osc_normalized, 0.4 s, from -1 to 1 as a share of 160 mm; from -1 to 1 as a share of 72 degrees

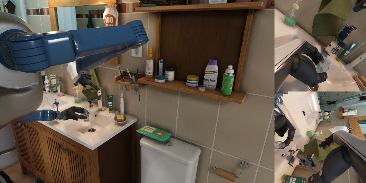R 667 149 1095, 67 -2 -75, 6 100 2, 120, tips 21 -3 177, 33 137 180, 9 140 178, -14 57 94, -30 55 85. L 625 182 859, 53 -78 -33, -82 -57 1, 34, tips 21 -39 176, 33 -94 178, 9 -94 177, -14 -61 80, -31 -59 73. Camera -259 -927 1544, 77 54 -33, 58 -82 1

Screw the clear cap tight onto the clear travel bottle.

[-0.102, -0.597, 0.254, 0.054, 0.134, -0.178, -0.37, 0.001, 0.089, 0.002, 0.001, -0.055, 0.000, 0.000, -0.089, -0.001, 0.000, 0.000, 0.000, 0.000, 0.000, 0.000, -0.107, -0.068, 0.179, 0.000, 0.000, 0.000, 0.72, 0.000, 0.000, 0.000, 0.000, 0.000, 0.000, 0.000, 0.000, 0.000, 0.000, 0.000, 0.000, 0.000, 0.000, 0.000]
